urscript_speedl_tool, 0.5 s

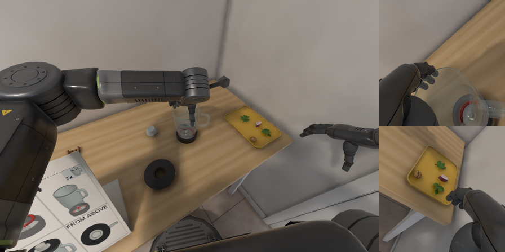R 451 423 256, 0 100 0, -42 0 91, 96, tips 15 -25 116, 21 119 116, 4 120 118, -12 119 114, -28 116 93. L -13 392 405, 1 100 2, 41 1 -91, 96, tips 16 9 123, 21 -115 118, 4 -111 125, -12 -106 122, -28 -103 103. Base. Head -10 49. Camera 546, 0 76 66, 100 0 0

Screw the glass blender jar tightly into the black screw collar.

speedl(in_tool([0.000, 0.000, 0.000, 0.00, 0.00, 0.00]), a=5) # right
rq_move(0) # right
set_thumb([0.000, 0.000, 0.000]) # right
set_index([0.000, 0.000, 0.000]) # right
set_middle([0.000, 0.000, 0.000]) # right
set_ring([0.000, 0.000, 0.000]) # right
set_little([0.000, 0.000, 0.000]) # right
speedl(in_tool([-0.011, -0.006, 0.002, -0.04, 0.02, 1.87]), a=5) # left
rq_move(12) # left
set_thumb([0.000, 0.000, 0.000]) # left
set_index([0.000, 0.000, 0.000]) # left
set_middle([0.000, 0.000, 0.000]) # left
set_ring([0.000, 0.000, 0.000]) # left
set_little([0.000, 0.000, 0.000]) # left
set_base([0.000, 0.000, 0.000])
set_head([0.00, 0.00])
